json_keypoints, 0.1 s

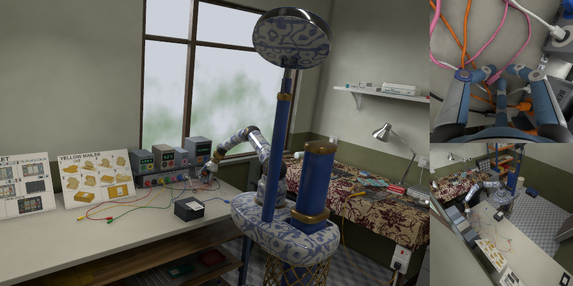R 700 -74 19, 25 32 -92, 96 -21 19, 22, tips 0 -19 146, 16 10 147, -16 10 147. Base. Camera -876 1141 818, 75 -61 -26, -61 -79 9
{"arm": {"points": [670.4, -111.5, 128.5, 680.5, -69.3, 14.7, 720.3, -77.9, 22.7], "thumb": [0.0, -18.6, 146.2], "index": [16.0, 9.6, 146.6], "middle": [-16.1, 10.2, 146.6]}, "base": [0.0, 0.0, 0.000]}

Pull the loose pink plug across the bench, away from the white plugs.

{"arm": {"points": [670.5, -111.5, 127.3, 681.7, -69.5, 13.7, 719.3, -77.7, 21.1], "thumb": [0.0, -16.6, 146.2], "index": [13.0, 7.6, 146.6], "middle": [-15.1, 8.2, 146.6]}}
